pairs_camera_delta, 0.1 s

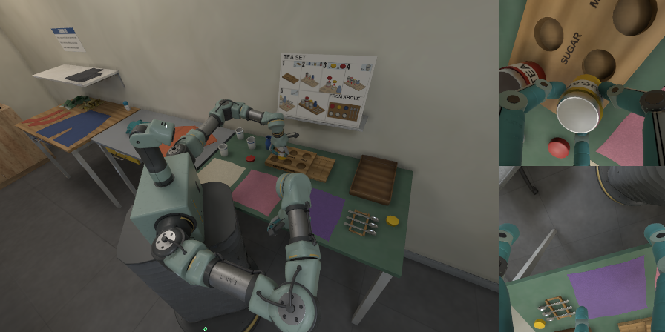R 149 234 763, 12 74 66, -19 -63 75, 142, tips 0 -82 147, 71 41 147, -71 41 147. L 185 -78 1257, 24 57 78, 50 61 -61, 42, tips 0 29 146, 25 -14 146, -25 -15 146. Base. Camera 892, -13 -74 -66

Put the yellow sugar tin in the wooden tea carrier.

R: position x=+0 y=+0 z=+0 rotation rx=+0.1 ry=+0.0 rz=+0.0 | L: position x=+32 y=-6 z=+9 rotation rx=+0.0 ry=+0.2 rz=-0.2 grip=-15 thumb thumb_x=+0 thumb_y=-12 thumb_z=-5 index index_x=-15 index_y=+8 index_z=-6 middle middle_x=+16 middle_y=+10 middle_z=-7 | base forward=+0 left=+0 turn_left=+0.0
